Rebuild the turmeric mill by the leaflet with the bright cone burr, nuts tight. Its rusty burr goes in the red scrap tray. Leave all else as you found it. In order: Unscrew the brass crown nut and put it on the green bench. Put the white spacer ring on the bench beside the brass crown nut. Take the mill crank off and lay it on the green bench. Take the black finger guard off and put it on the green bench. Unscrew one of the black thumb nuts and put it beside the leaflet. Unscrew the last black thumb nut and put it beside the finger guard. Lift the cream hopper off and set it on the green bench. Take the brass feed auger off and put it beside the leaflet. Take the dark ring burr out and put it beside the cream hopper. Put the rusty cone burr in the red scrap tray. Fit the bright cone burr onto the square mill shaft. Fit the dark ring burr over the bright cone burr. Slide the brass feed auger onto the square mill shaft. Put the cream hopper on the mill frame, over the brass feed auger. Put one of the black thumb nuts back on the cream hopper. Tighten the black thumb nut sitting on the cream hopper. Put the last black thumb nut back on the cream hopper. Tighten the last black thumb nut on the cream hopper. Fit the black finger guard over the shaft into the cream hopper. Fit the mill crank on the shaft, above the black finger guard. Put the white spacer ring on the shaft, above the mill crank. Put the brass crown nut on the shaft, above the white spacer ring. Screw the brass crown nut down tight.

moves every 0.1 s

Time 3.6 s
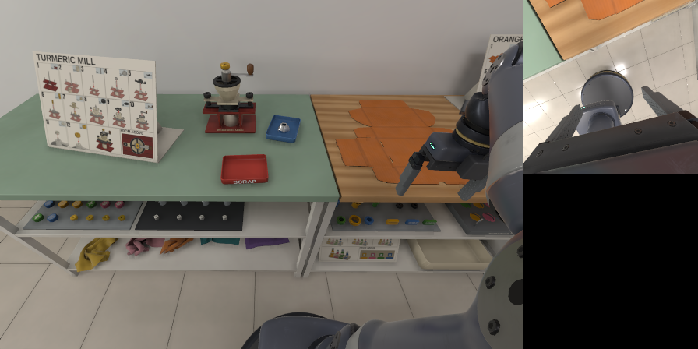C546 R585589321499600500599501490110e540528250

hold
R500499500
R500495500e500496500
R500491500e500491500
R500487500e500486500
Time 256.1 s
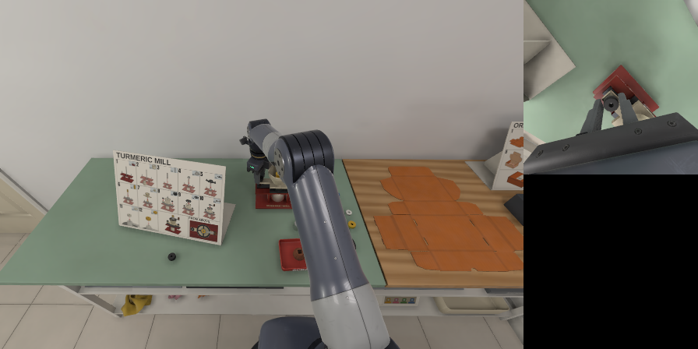C546 R498666403499600501536499593030e520573329

R502499499500447500480
R501499499500467500500
R501498499
hold
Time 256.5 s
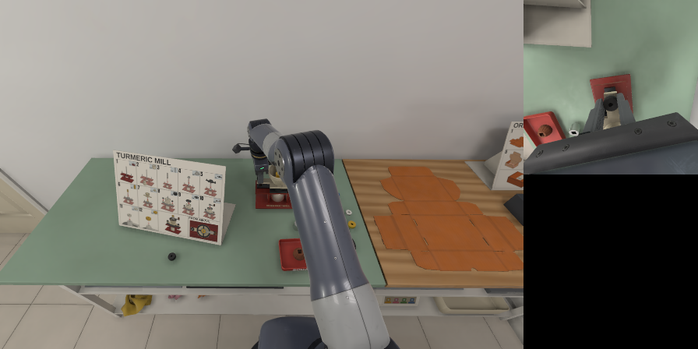C546 R498666403499600500485500599025e521573329

R501498500501504500500
R501498500501523500500
R501498500501543500500
R501498500500551501500
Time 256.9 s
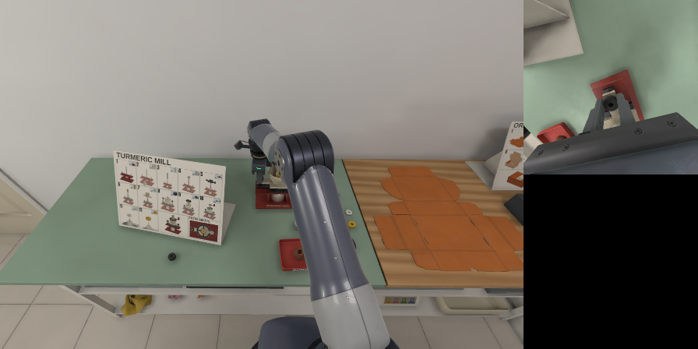C546 R499666403499600500519500598024e521573329

R501498500500553501500
R501498500500554501500
R501498499500553501500
R500498499500553501500
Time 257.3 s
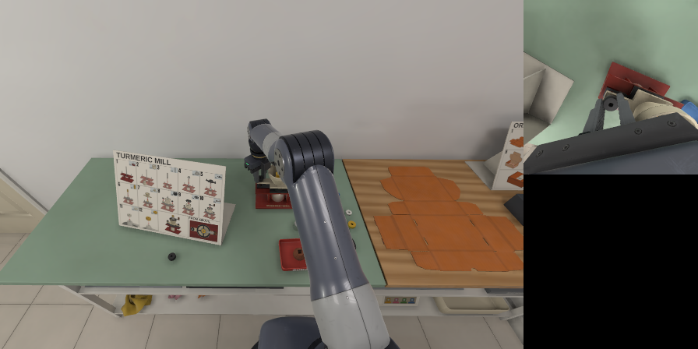C546 R499666403500600500584500555024e521573329

R500498499500553501500
R500498499500553501500
R500498499500553501500
R500498499501552502500
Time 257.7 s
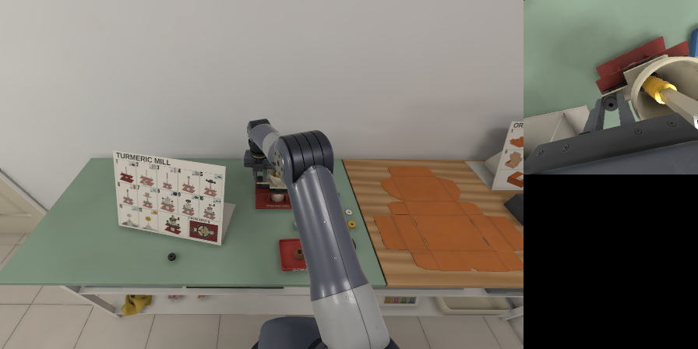C546 R499666403500600500597500477024e520573329

R500498499501553502500
R500498499500553502500
R499498499500553502500
R499498499501553502500
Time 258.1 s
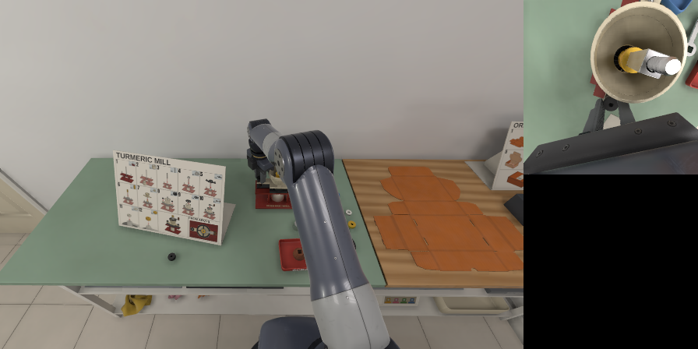C546 R499666403500600500551500414024e520573329

R499498500501554501500
R499498500501552501500
R499498500501552502500
R499498500501553502500
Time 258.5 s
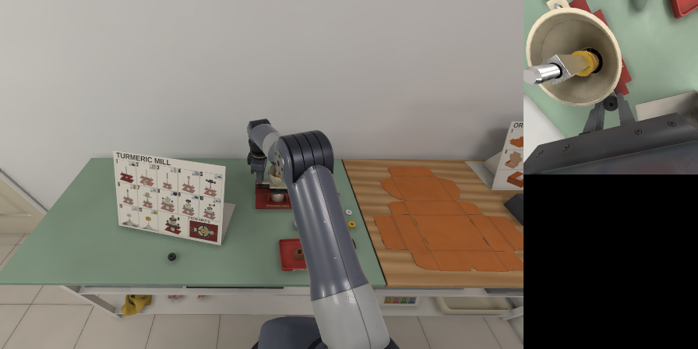C546 R499666402500600500472500404024e520573329

R499498500501550501500
R499498501501531501500
R499498501501511501500
hold
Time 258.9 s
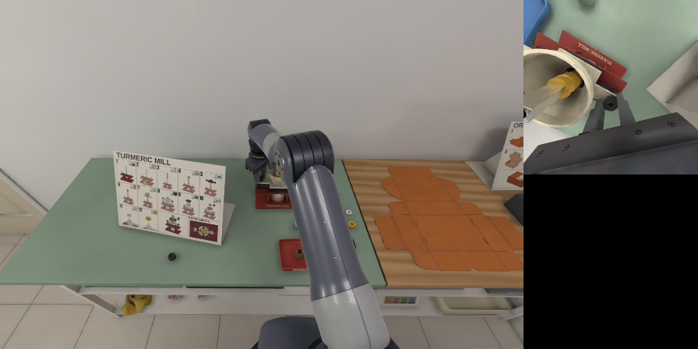C546 R499666402500600500431500428024e521573329

hold
R499498501501514501500
R499498501501526501500
R499498501501519501500
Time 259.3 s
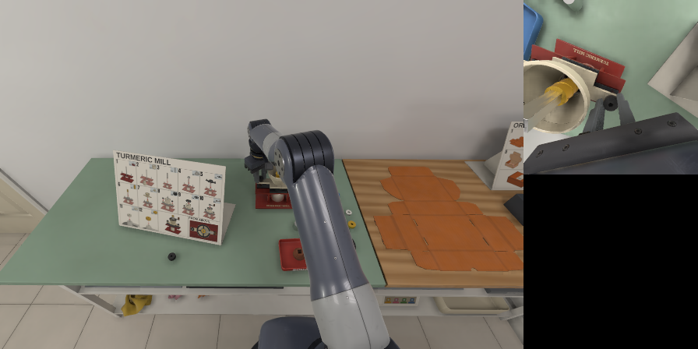C546 R499666402500600500418500443024e520573329

R499498501501507501500
hold
hold
R499498501501500501510
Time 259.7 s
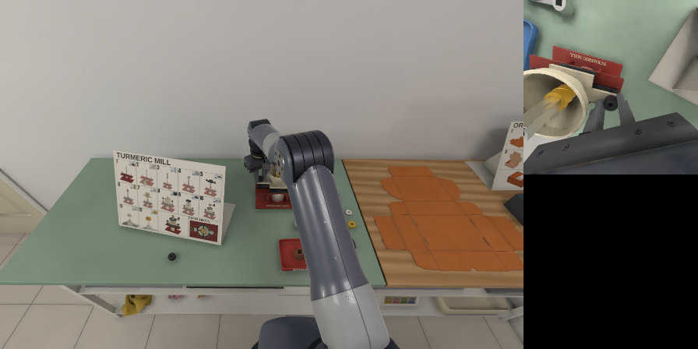C546 R499666402500600500415500448024e520573329

R499498501501500501506
hold
hold
R501499498500489500500
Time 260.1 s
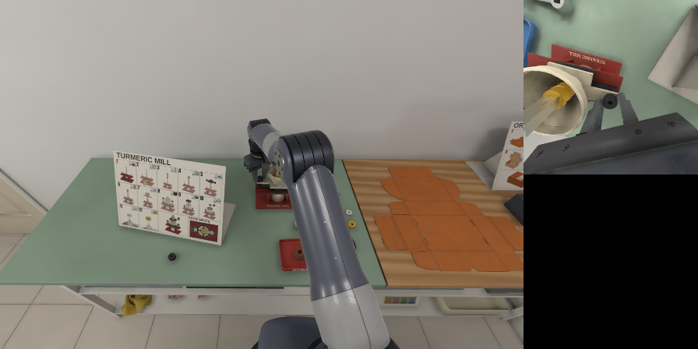C546 R498666403499600501415499448030e521573329

R501499499500469499500
R501499499501456499500
R500499499501452500500
R501498498500452500500
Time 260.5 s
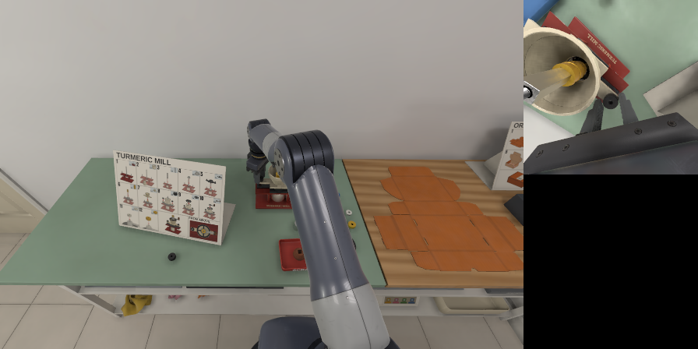C546 R498666403499600501457501410030e520573329

R501499499500452500500
R501499499500453500500
R501499499500452499500
R501499499501452499500
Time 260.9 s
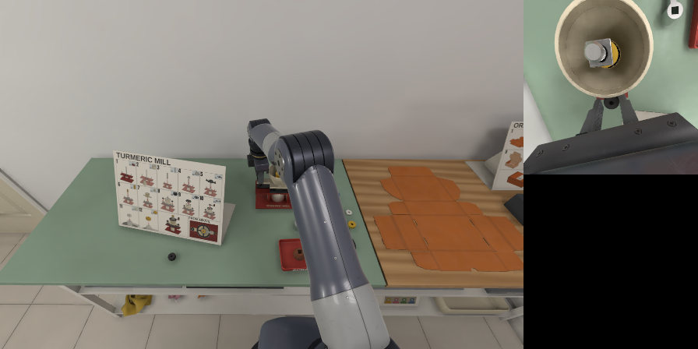C546 R498666403499600501529501404030e520573329

R501499499500452500500
R502499499500463500480
R501499499500483500500
R500498500501496500500
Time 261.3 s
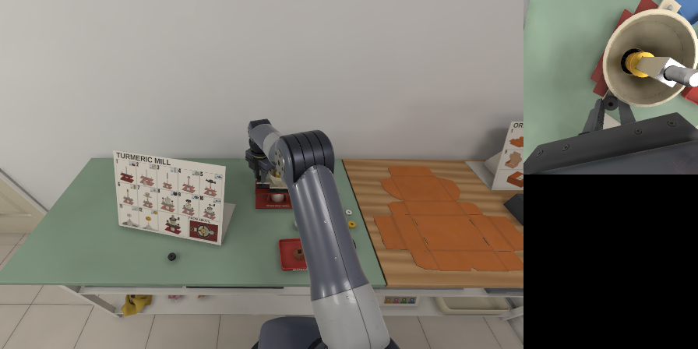C546 R499666403499600500572501431025e521573329

hold
R500498500500512500500
R500498500500533501500
R500498500500548501500
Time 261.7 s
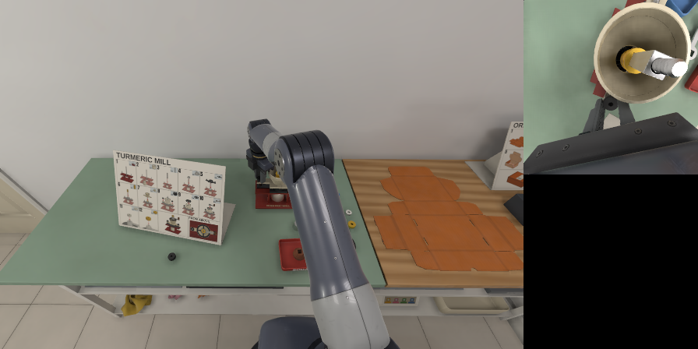C546 R499666403500600500556501417024e521573329

R500498500500552501500
R500498500500553501500
R499498500501553501500
R500498500501554501500
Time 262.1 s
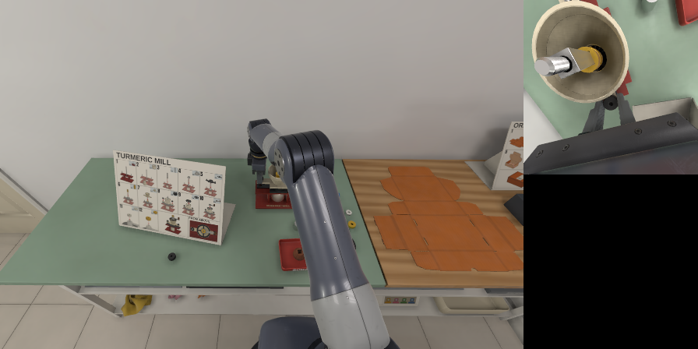C546 R498666403500600500482500402025e520573329

R501498500501554501500
R501499499500542501500
R501499499500520500500
hold
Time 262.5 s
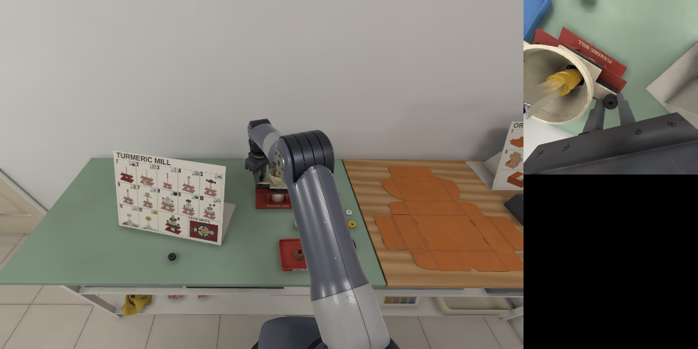C546 R498666403499600500432500426025e521573329

hold
R501499499500502500510
R501499499500501500505
hold
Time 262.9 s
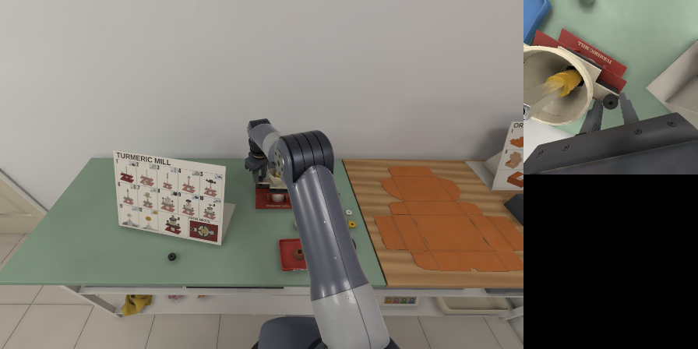C546 R498666403499600500432500427029e521573329

hold
hold
hold
R501492499
R501482499
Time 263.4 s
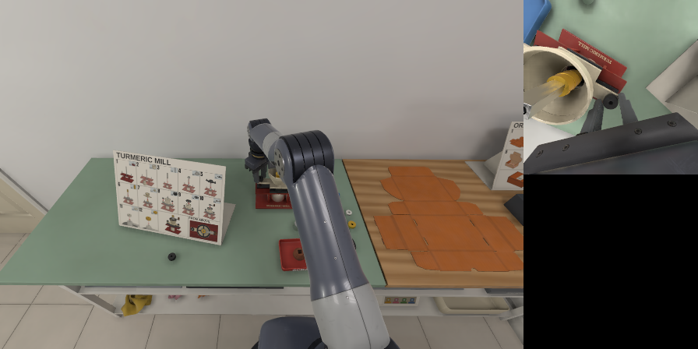C546 R499665403499600500431500427030e521572329

R500467499
R499457497500499500500
R496457488500488500500
R491464476500476500500
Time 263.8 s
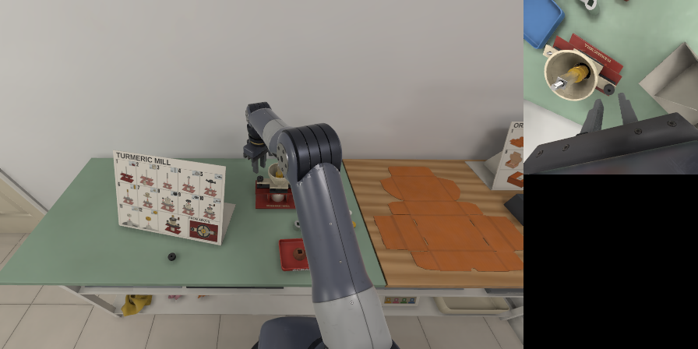C546 R497649401499600500437500422030e521565323

R481479462500464500500
R473492451500454500500
R468503448500449500500
R466509450499449500500
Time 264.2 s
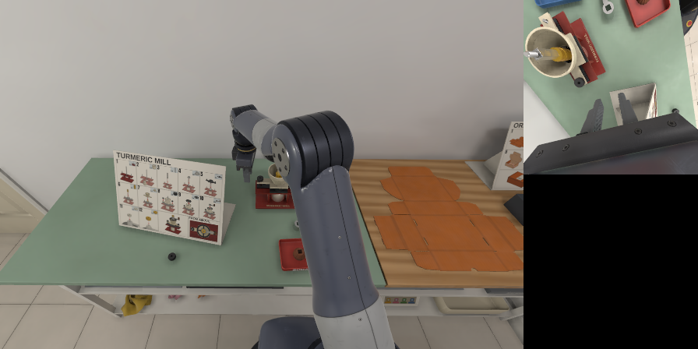C546 R487645382499600501497501400030e518552311

R464514453499449499500
R462517456500449500500
R460520458500449500500
R460521461500450500500
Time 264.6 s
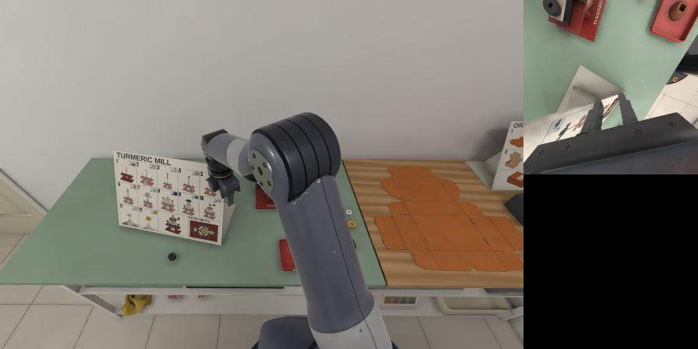C546 R470653362500600500569500427030e510550303

R458523464499450500500
R456526466499449500500
R456527470500450500500
R456527471500450500500
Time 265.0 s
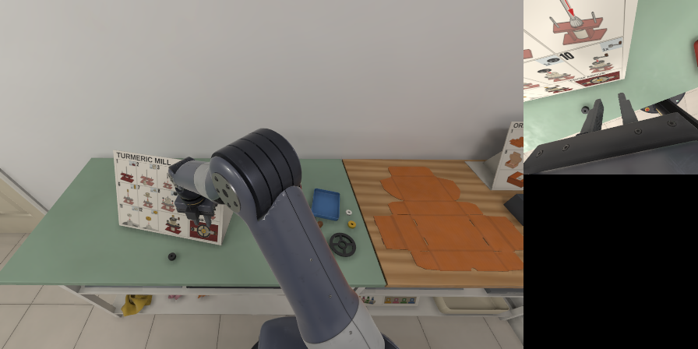C546 R453662349501600500599499486030e498555300

R455529473500450500500
R455531477500450501500
R456534481500451501500
R461533485500457500514
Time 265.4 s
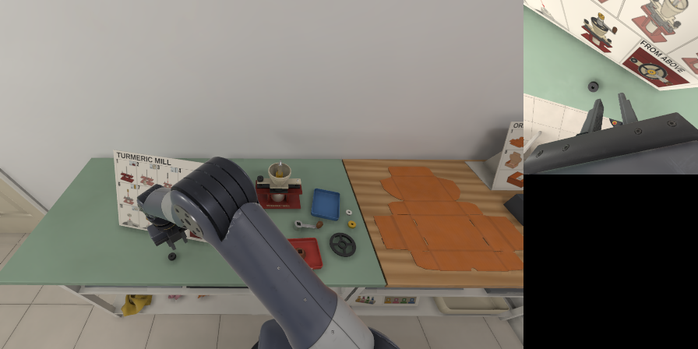C546 R431678337500600500575500566030e483567298

R475528490500473500500
R487520495500489501500
R495510499
hold
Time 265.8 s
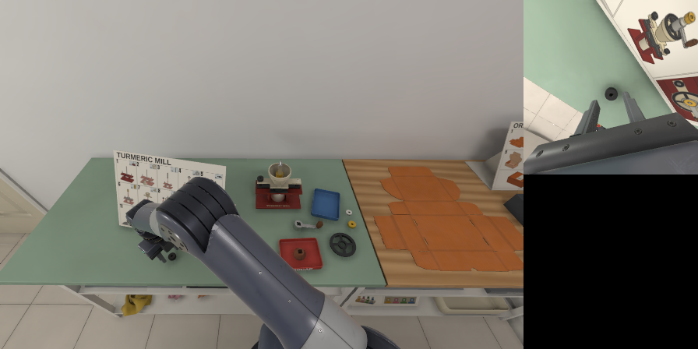C546 R423687334500600500556500583044e477575298

hold
R502499500500500500500
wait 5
R500499500
hold
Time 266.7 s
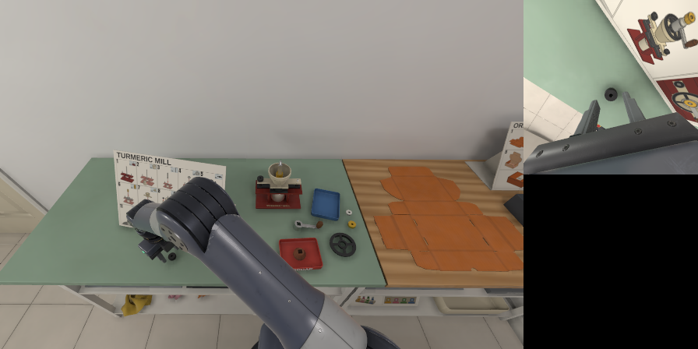C546 R423687335500600500556500583044e477575298

hold
hold
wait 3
R501507500
R502515501
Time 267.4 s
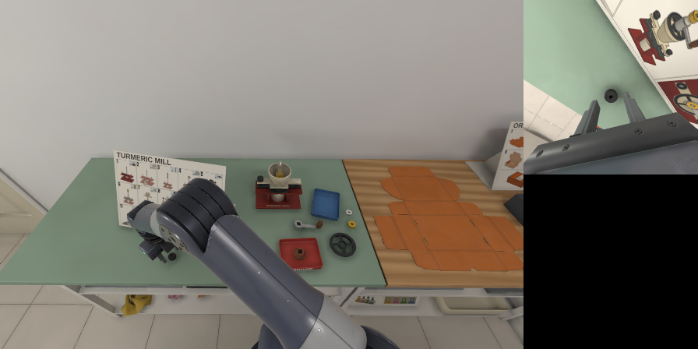C546 R423690335501600500556500583044e476576298

R502517501
R501513500
R501507499
R501502499
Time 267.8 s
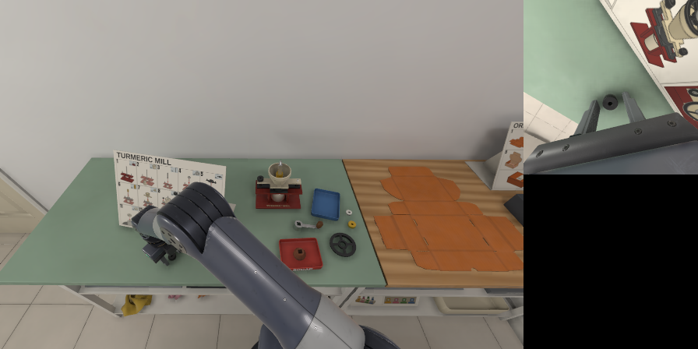C546 R423695335500600500556500583044e475580300

R501500499
R500499499500500500467
hold
hold
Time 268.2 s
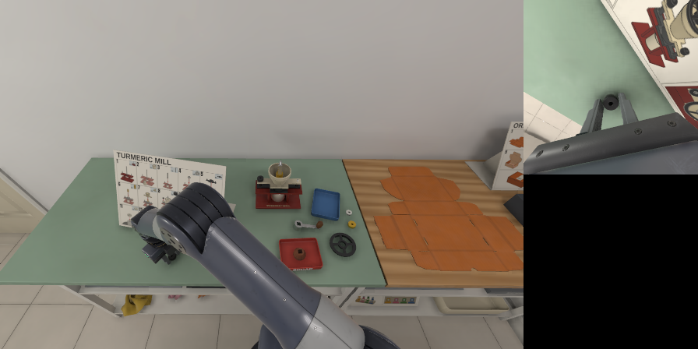C546 R423695335500600500556500583026e475580300

hold
hold
hold
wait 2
R501493500
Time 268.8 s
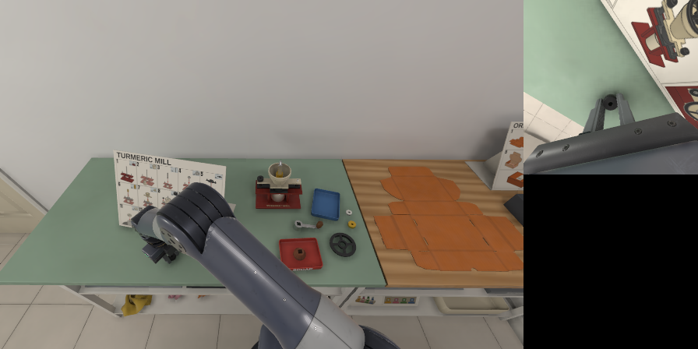C546 R423695335501600500556500583024e475580300

R503484501500499500500
R512473506500494500500
R522465512500489500500
R531462518500484500500
